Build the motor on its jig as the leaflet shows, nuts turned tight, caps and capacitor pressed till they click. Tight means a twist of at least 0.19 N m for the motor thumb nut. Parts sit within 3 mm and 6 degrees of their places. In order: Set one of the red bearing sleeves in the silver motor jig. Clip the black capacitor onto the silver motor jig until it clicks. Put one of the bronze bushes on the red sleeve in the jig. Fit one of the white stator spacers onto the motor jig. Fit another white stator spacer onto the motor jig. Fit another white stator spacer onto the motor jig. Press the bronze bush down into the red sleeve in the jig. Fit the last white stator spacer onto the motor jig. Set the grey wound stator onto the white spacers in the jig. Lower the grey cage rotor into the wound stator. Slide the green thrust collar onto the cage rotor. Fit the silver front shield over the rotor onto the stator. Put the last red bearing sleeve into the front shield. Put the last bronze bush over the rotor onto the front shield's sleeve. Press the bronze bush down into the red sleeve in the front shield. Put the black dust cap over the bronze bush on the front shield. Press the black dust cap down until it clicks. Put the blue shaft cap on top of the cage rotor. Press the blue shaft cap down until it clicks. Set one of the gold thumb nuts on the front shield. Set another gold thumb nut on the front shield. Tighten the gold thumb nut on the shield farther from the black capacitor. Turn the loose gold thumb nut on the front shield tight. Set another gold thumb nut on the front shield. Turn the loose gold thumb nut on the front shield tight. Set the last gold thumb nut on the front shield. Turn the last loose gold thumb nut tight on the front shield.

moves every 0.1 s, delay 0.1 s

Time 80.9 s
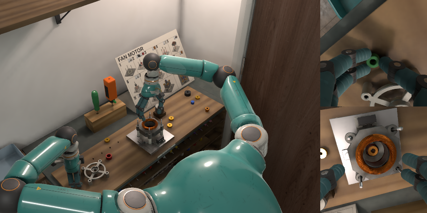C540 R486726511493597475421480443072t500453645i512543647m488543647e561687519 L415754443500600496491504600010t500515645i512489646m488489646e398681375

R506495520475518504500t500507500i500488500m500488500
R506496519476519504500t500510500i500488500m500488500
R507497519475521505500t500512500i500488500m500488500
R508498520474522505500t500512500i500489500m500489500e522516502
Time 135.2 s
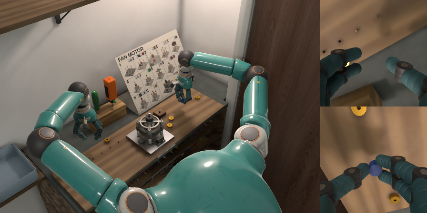C540 R519736546498600504449496586008t500487645i512511646m488513646e590685518 L423736487504600501402504482031t500525645i512476647m488476647e411671413

R467476462
R468477462
R468478462
R468479462e470486499
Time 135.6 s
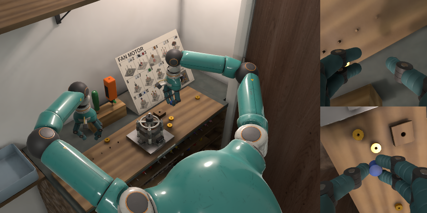C540 R506726529498600504449496586008t500487645i512511646m488513646e580681519 L423736487504600501402504482031t500525645i512476647m488476647e411671413

R467478462
R467478462
R468480463
R471481466500500500500
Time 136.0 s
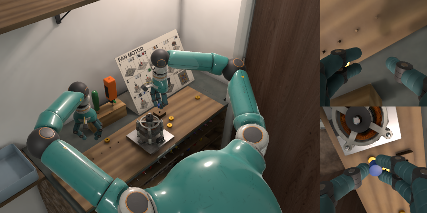C540 R492717513498600503449496586008t500487645i512511646m488513646e565676517 L423736487504600501402504482031t500525645i512476647m488476647e411671413

R477485473
R484490481
R492495490
hold
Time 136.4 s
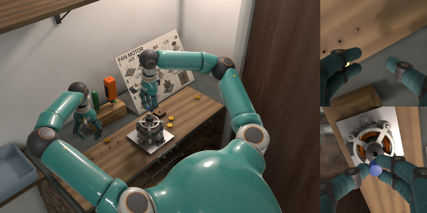C540 R484712504498600503449496586008t500487645i512511646m488513646e556673515 L423736487504600501402504482031t500525645i512476647m488476647e411671413

hold
R500501501
hold
hold
